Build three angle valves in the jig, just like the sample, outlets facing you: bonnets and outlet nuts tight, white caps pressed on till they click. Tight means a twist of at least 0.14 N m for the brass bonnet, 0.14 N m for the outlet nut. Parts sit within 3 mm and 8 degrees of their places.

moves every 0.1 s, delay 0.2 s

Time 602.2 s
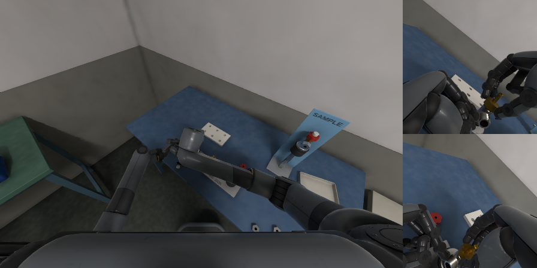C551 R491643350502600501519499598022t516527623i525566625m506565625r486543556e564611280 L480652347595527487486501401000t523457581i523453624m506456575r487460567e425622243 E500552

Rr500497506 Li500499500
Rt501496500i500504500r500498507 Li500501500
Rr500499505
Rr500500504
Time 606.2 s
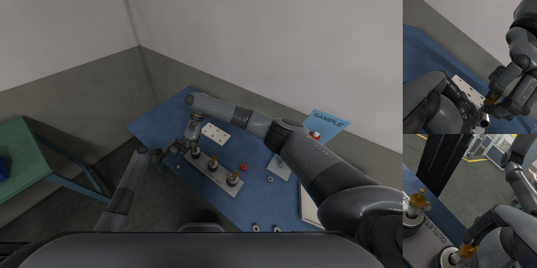C551 R492643350502600501443502418022t517527624i525565624m506565625r487540567e558576310 L480652347595527487486501401000t523456581i524452624m506456575r487460567e425622242 E500552

R499500499500552501500t502519494i499490497m500491497e546507480
R499500500500550501500t502515495i499491497m500493498r500500497
R500499499500548501500t503515496i499490497m500493498r500500497
R500499499500547501500t503513496m500494498r500500497
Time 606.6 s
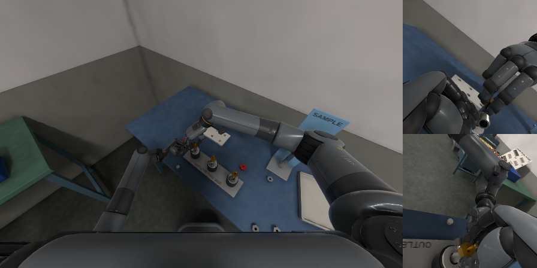C551 R492643351503600501402503482017t516531623i525565624m506562623r487540564e579581302 L480653347595527487486501401000t523456581i524452624m506456575r487460567e425622243 E500552

R499499499501547502500t502512497m500495499r500500497
R498499499501548501500t502511497i499492498m500496499r500500497
R498499498501550501500t502510497i499493498m500497499
R498499499501552500500t502509498i500495499m500498499r500501497
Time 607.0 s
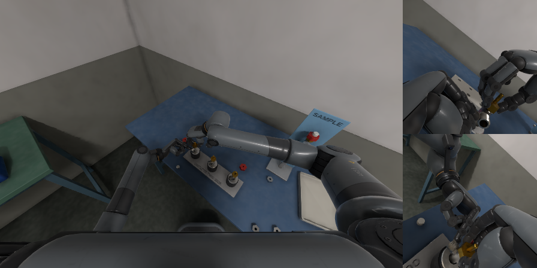C551 R492644350502600500414502551016t517530623i525565624m506561624r487540561e588586293 L480652347595527487486501401000t523456581i524452624m506456575r487460567e425622243 E500552

R498499500501553500500t502507498 Li500502499
R498499501501553500500t502506499m500499500
R498499500501552500500r500501499
R499499499501538499500t501505499 Li500501500
